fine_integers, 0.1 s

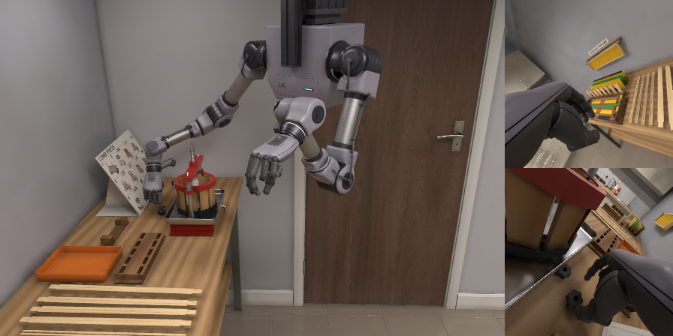R 377 -499 50, 1 -1 -100, 58 82 -1, 30, tips 15 15 124, 23 77 126, 5 44 74, -11 40 66, -27 37 60. L 508 288 410, 29 6 -95, -96 0 -29, 22, tips 15 -28 124, 22 -66 126, 5 -65 125, -11 -40 66, -27 -37 60. Base. Camera 1119 972 815, -61 -71 -36, -75 66 -3
37690,-49916,5018,9474,29854,-149,3034,1487,1525,12419,2323,7745,12569,500,4374,7428,-1132,4022,6605,-2701,3747,5958,50812,28799,40970,-20387,20295,-2404,2225,1507,-2811,12432,2211,-6551,12561,500,-6521,12518,-1130,-4007,6597,-2700,-3740,5959,0,0,0

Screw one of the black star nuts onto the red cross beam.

37348,-50381,4917,9530,29903,-58,3172,1492,1386,12417,2345,7814,12566,500,4398,7438,-1144,4041,6624,-2708,3745,5967,50847,28830,41000,-20380,20282,-2399,2217,1500,-2803,12405,2240,-6612,12574,500,-6482,12513,-1144,-4037,6568,-2705,-3738,5967,2,4,0
